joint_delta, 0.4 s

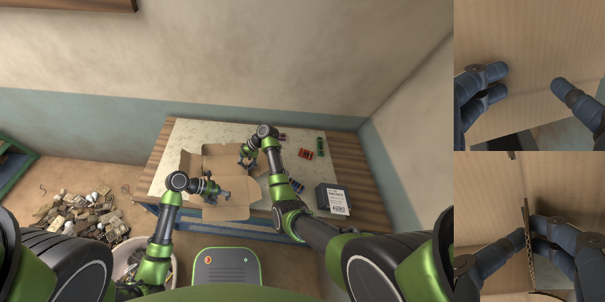R joints -5 20 79 42 -101 107, 540 -105 918, -20 0 -98, -1 -100 0, 0, tips 0 -7 143, 12 6 146, -12 6 145. L joints -9 -15 120 60 -90 107, 354 28 966, 0 -37 -93, -1 -93 37, 39, tips 0 29 146, 12 -28 147, -12 -28 147. Torso joints 725. Base. Head 0 56. Camera 103 0 1718, 56 0 -83, 0 -100 0

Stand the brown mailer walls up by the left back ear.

R500494491498511490500t500523487i500478488m500479490 L514626540516409639501t500500500i500500500m500498500 B500500500 E501500
